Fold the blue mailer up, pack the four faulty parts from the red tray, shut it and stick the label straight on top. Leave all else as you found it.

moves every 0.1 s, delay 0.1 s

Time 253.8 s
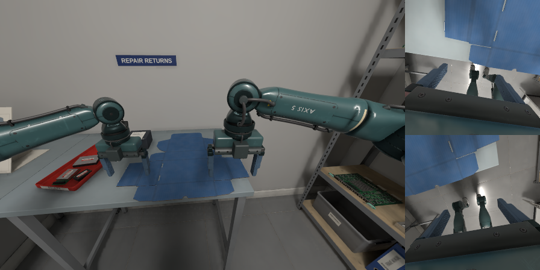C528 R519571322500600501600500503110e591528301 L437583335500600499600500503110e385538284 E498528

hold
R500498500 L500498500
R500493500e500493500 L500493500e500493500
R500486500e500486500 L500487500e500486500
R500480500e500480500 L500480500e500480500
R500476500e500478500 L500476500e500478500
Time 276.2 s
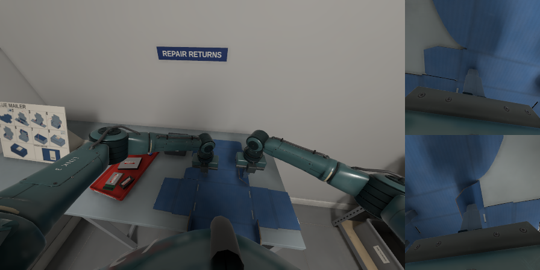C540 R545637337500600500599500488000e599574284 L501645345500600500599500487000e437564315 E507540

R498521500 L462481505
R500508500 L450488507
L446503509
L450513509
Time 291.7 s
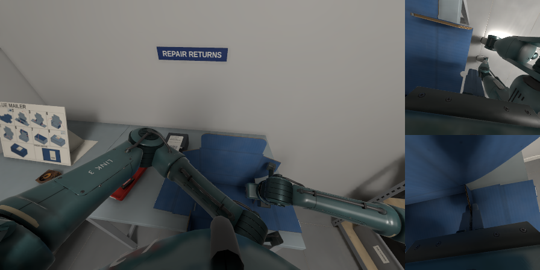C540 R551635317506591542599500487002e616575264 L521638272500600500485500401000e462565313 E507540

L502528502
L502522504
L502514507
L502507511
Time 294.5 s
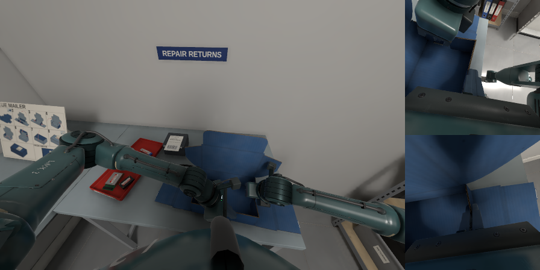C540 R552635318506590543599500485003e616575264 L524627295558581491485499401000e421565312 E507540

R500502500519498497500
R500501502524498496500
R501500502527498496504e499513485
R500499502525499496500
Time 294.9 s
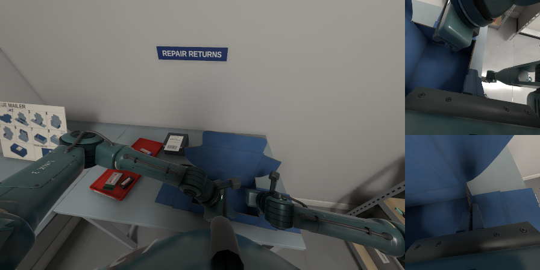C540 R552635319510570570599500486003e616580258 L524626295558581491485500401000e421565312 E507540

R499499501520499497500
R499500500513499498500 L498499501500498500500
R499502499507499499500 L490496502498492503500
L477491504495483507500
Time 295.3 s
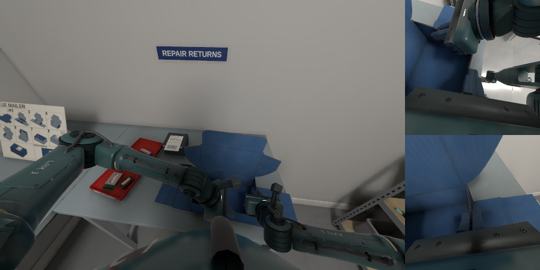C540 R552633320511556582599501486003e615583255 L523626295557582493490498401000e419565312 E507540

L460487507492471512500
R501504498503500499500 L447485510490462515500
L441489520490461515500e464485487
L438495530490464514500e462481484
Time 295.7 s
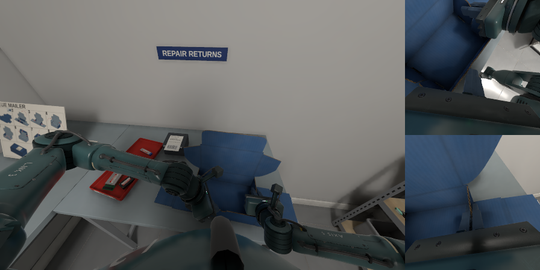C540 R552633320511555583599501487002e616583255 L503620300542591506538489408000e407561307 E507540

R501505499 L438500535490467513500e463480482
L438501536491469513500
L440502537492470513500
L441505536492471512500
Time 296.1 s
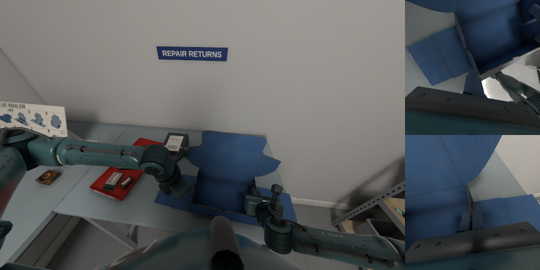C540 R552633320511556582599501487002e616583255 L480620312524597508573488432000e395555301 E507540

L446512537492473511500
L451519537493476510500
L459527536495481508500
L465532533496484507500
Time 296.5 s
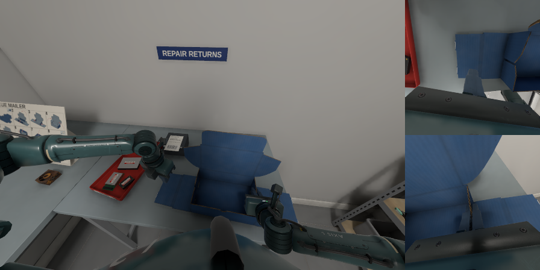C540 R552633320511556582599501487002e616583255 L459625327507600503593495465000e389553296 E507540

L474529527497488505500e506507504
L483521519498492504500e506503505
L491511510
hold
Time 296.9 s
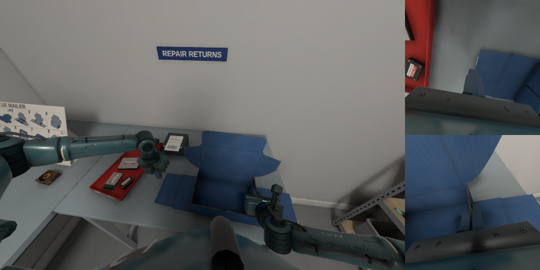C540 R552633320511556582599501487002e616583255 L448636337500600499598500480000e391556297 E507540

hold
hold
hold
hold
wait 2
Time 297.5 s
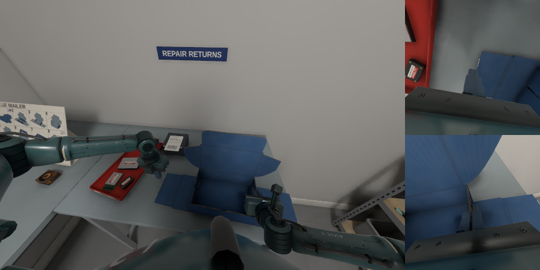C540 R552633320511556582599501487002e616583255 L448636337500600500598500480000e391556297 E507540

R501505499503500500490 L498511496500499500500
R502505499503500501500 L496522493500498500500
R502505499503500502500 L498524493
R502505498503500502500 L503516497
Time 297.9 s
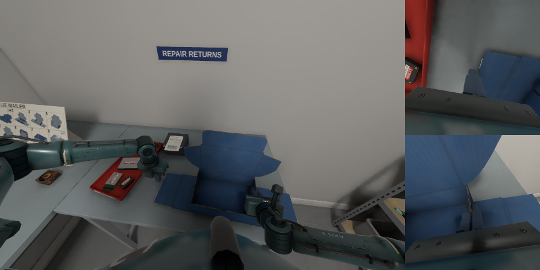C540 R552633320510556583599503487002e616583254 L447643335500600499598500481000e391559296 E507540

L507508499
L509503499500500499500
R501505499 L507497499500500498500
L506491499500500495500
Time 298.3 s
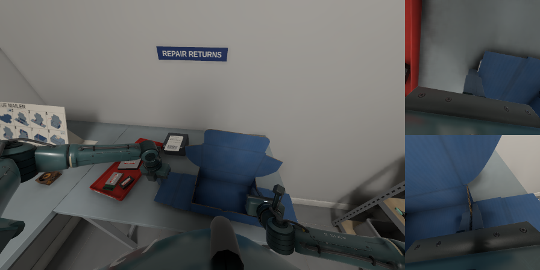C540 R552633320509555583599504486002e617583254 L449645335500600500598500481000e392560297 E507540

L508486498498500490500
L511483498497500485500
R500504499 L515484497496500481500
R499504499503500499500 L518488497496500479500
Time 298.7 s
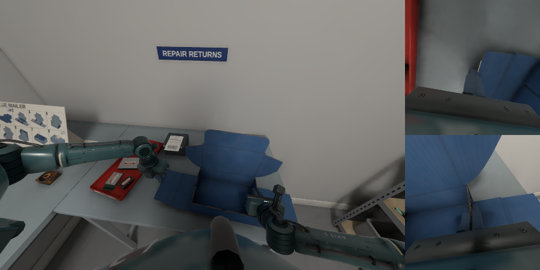C540 R552633320510556582599503486002e617583254 L452639334519598496596481482000e387559293 E507540

R499504500503499498500 L524496496497500481500
R498504500 L529503494497500485500
R498504500503499498500 L532507493499501494500e511506510
R497504500 L529506494501500503512
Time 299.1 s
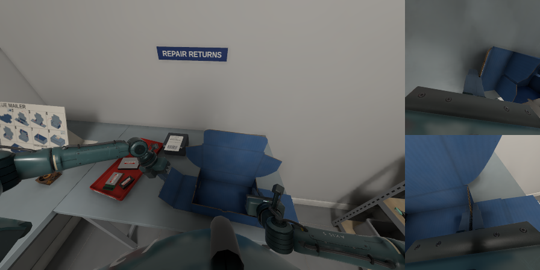C540 R553633320512556582599501485003e616583255 L460638333538592493591462483000e386561291 E507540

L524501494503500508500
L512489498505499509525
L507476499509498509500
L512473497511498509521
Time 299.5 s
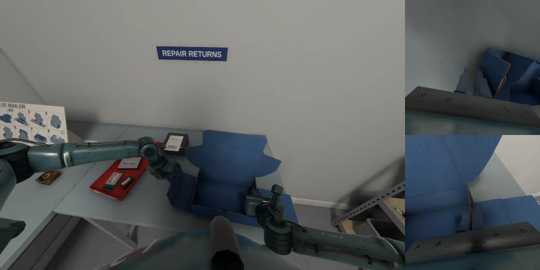C540 R552633320512556582599501485002e616584255 L467634331526597501595475482024e391559296 E507540

L519474496511498510500
L523478495511499510518
L527483494512499509500
L529489493513499507516
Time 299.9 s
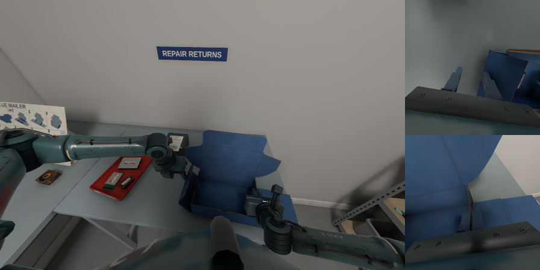C540 R552633320512556582599501486002e616584255 L476624330512598518598491482051e398556303 E507540

L527496493512500505500
R499504500 L524502494510500504500e529503516
L521505494509500502500e525506512
L520506495509500500490e521509508
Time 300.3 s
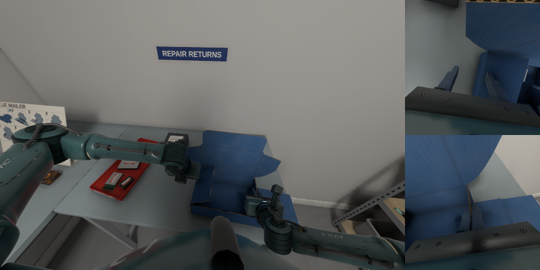C540 R552633320511555582599501486002e616583255 L485623328507594534598500482062e408557309 E507540

L520510495510501498500
L516516496511501498484
L511521496511500499500
L508523497511500501493
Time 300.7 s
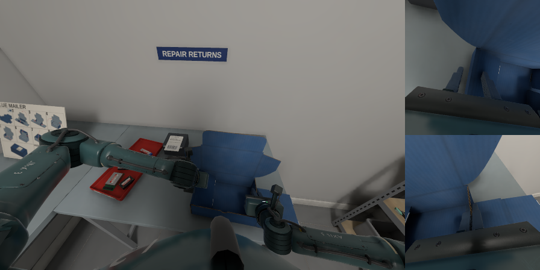C540 R552634320511555582599501486002e615584255 L492627326510588547598499481041e413562310 E507540

L503523499510500502500
L498522500508500503464e510513499
L495516501505500503500
L495510501502500501500
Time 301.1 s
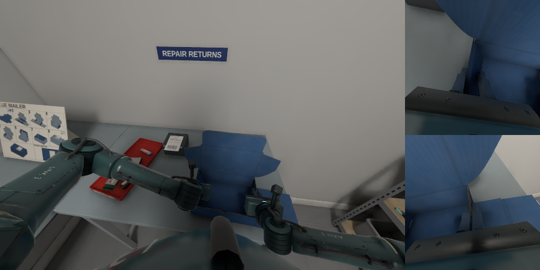C540 R552633320511555582599501486002e616583255 L493635326507581558598504482024e419569310 E507540

L494507501499500497500
L492506502498500494500
L492504502497500491500
L492502502496500489500
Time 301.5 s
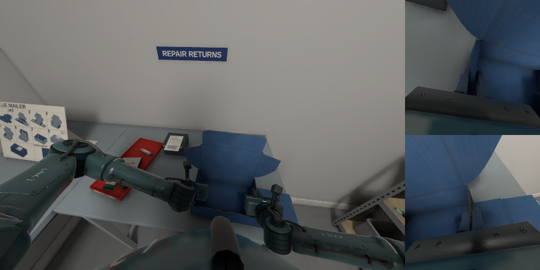C540 R551633320511555582599501486002e615584255 L492635326517580557598492481015e412569307 E507540

L492502502496500488500
L494501500497500488500
L496502500498500497500e492496497
L499503500500501507500e511496508
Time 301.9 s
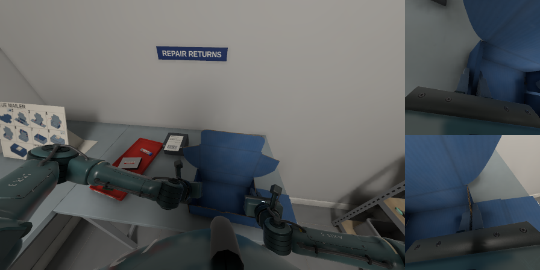C540 R550633320510556583599501487002e615584255 L490634326526579556597481482016e405569303 E507540

L500504500501501514500
L502504500502501514500
L501504500501500510500
hold
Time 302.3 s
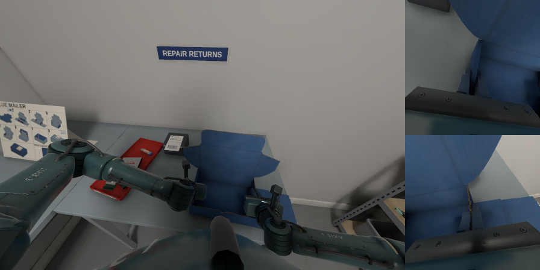C540 R551633320510556582599501487002e616584255 L491635326511580559598500482010e414569308 E507540

hold
hold
L501509499498501499497
L502514499498501498500
L502521499
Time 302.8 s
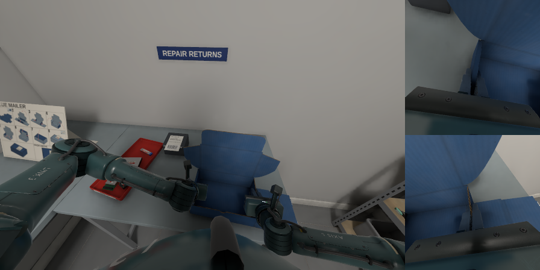C540 R551633320510555583599501487002e616584255 L491635327510580559598501482009e415569309 E507540

L502527499498501499508
L502529499e502510496
L502522501e503506498
L502522501
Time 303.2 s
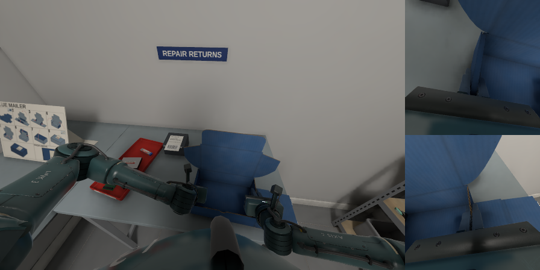C540 R551633320511555583599501487002e616584256 L491640326510581558598501482010e416571308 E507540

L502524502
L502523502
R501502502500500500500 L501502502500500500500
L501501502500500500500
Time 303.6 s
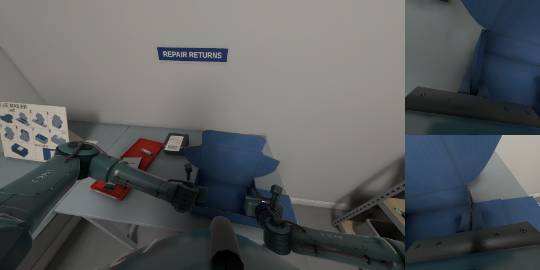C540 R551633320511555583599501487002e616584256 L491641326509583555598501482010e416571309 E507540

R501502502500500500500
hold
hold
R500502500500500500524 L500503502502500499506
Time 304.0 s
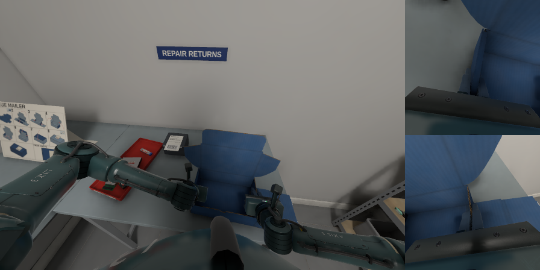C540 R551633320511556582599501487002e616583255 L491640326509584554598501482010e416571308 E507540

L500506503504500498500
R500501500499500500500 L501509504506500498500
R500494499491501501500 L500508504
R500485498482502503496 L500507503505500498500
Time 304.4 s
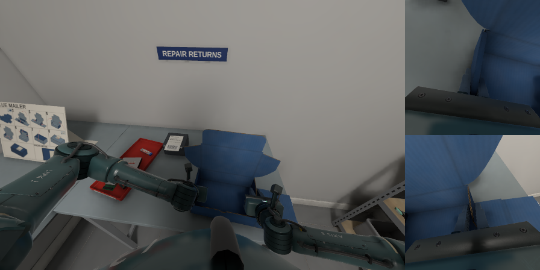C540 R551633320511556582599501487020e616584255 L491640326510583556598501481010e416571308 E507540

R501477495474503505496e505485510
R503473492469503505496e502489509
R511474489466502505496e502493504 L499507503
R533483486466500506496e514483490
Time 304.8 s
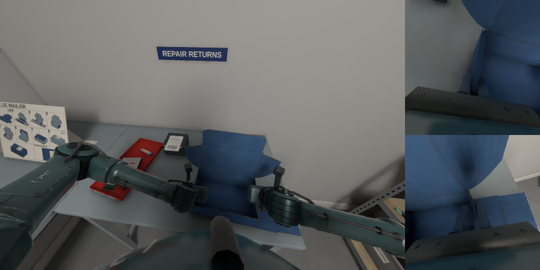C540 R552625318510580559598500483020e617579259 L491640326511582556598501481010e415571308 E507540

R554494484468500506497
R565503485473501506500
R562513486478501505497
R557526488484500503497
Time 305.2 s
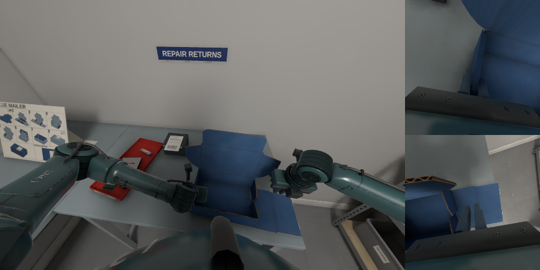C540 R574622311503599514598500482010e627567249 L491640326511582556598501481009e415571308 E507540

R549533491490500502500
R537531495495500501497
R525523497498500500500 L499507503
R512513498
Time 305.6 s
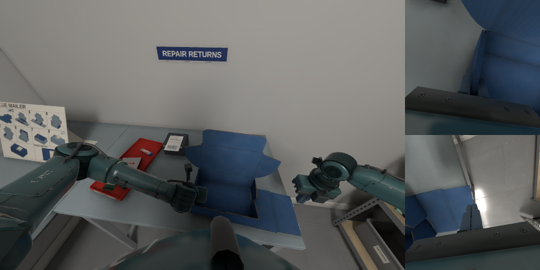C540 R593634307500600501598501482000e629564242 L491640326511582556598501481009e415571308 E507540

hold
hold
hold
R500500501
hold
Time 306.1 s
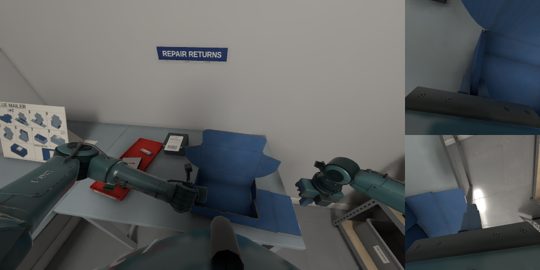C540 R595635307500600501598500482000e629564242 L491640326511582556598500481009e415571308 E507540

R500500502
R500500503499500500500
hold
hold
hold
